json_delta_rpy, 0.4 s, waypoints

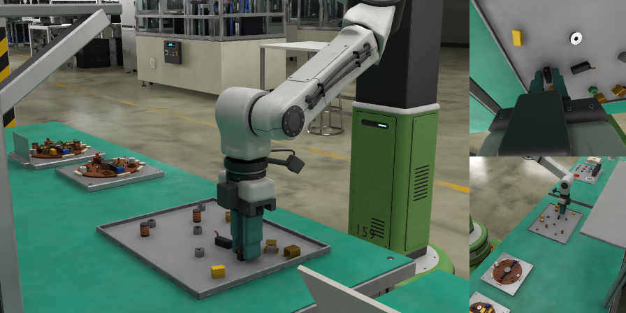R 690 302 23, 0 0 -100, -8 -100 0, 22. Base. Camera 1264 1003 411, -60 -76 -25, -78 62 -1

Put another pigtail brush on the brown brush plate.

{"arm": {"position": {"x": 0.3, "y": -0.1, "z": -0.3}, "grip": 0.00}, "base": {"forward": 0.1, "left": -0.1, "turn_left": 0.0}}
